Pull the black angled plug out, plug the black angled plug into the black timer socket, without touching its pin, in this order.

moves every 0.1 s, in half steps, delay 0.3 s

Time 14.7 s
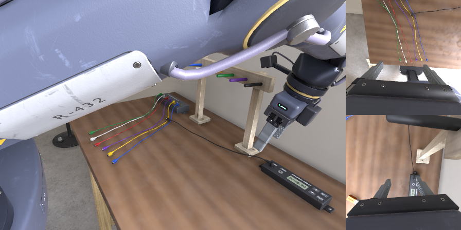C526 R552565356481596521574500567069e511490287 L455539412500600500552500415110e385448398

hold
hold
hold
hold
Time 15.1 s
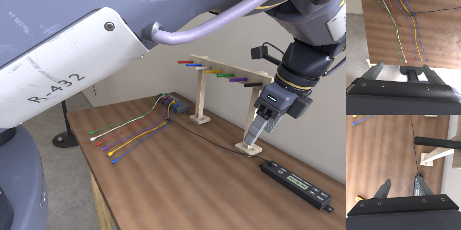C526 R549563355480596521574500567069e510487285 L455539412500600500552500415110e385448398

hold
hold
R497498500
hold
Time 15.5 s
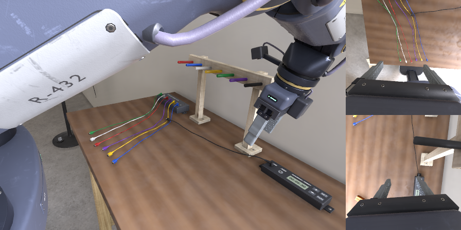C526 R549563355480596521574500567069e510488286 L455539412500600500552500415110e385448398

hold
hold
hold
hold
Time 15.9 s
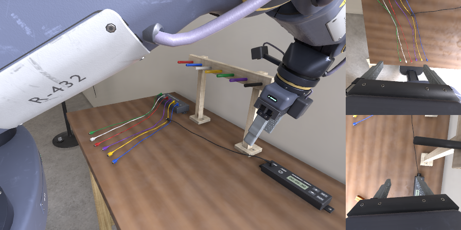C526 R549563355480596521574500567069e510488286 L455539412500600500552500415110e385448398

done
